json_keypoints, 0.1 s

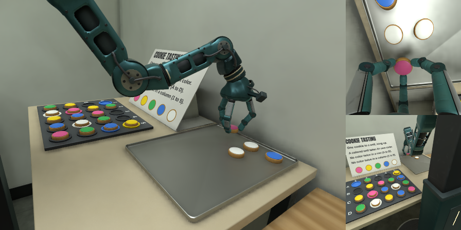R 569 -128 55, 0 0 -100, -84 54 0, 40, tips 0 -29 152, 24 14 152, -24 14 152. Base. Camera 91 -558 296, 48 81 -33, 87 -49 5
{"arm": {"points": [569.1, -127.4, 174.5, 594.3, -143.8, 54.6, 543.9, -111.6, 54.5], "thumb": [0.0, -28.8, 151.8], "index": [24.1, 13.9, 151.9], "middle": [-24.2, 14.0, 152.0]}, "base": [0.0, 0.0, 0.000]}

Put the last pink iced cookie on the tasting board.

{"arm": {"points": [528.0, -123.1, 182.2, 546.8, -135.5, 62.2, 508.6, -111.0, 62.2], "thumb": [0.0, -21.4, 149.6], "index": [13.8, 8.3, 148.0], "middle": [-13.3, 7.6, 148.1]}}
